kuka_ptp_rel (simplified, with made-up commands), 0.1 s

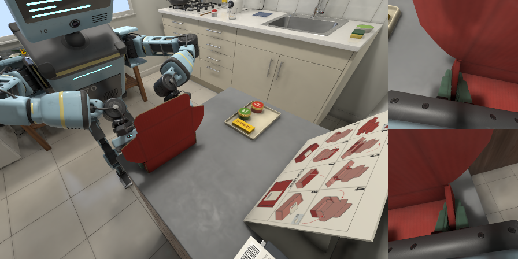R joints 139 17 -115 96 58 -67 95, 647 -69 28, 67 -7 -74, -7 -100 3, 10. L joints 129 34 -99 100 53 -66 72, 666 140 39, 67 -4 -74, -8 -100 -2, 9. Torso joints 298. Base. Camera 1047 -163 532, -55 46 -70, 68 73 -5

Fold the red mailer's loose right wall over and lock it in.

R: PTP_REL {A1 1.12, A2 -0.15, A3 -0.21, A4 0.09, A5 1.05, A6 0.12, A7 -0.18}
R: GRIP(6.8)
L: PTP_REL {A1 0.23, A2 0.46, A3 0.07, A4 0.65, A5 0.05, A6 -0.22, A7 0.07}
L: GRIP(0.2)
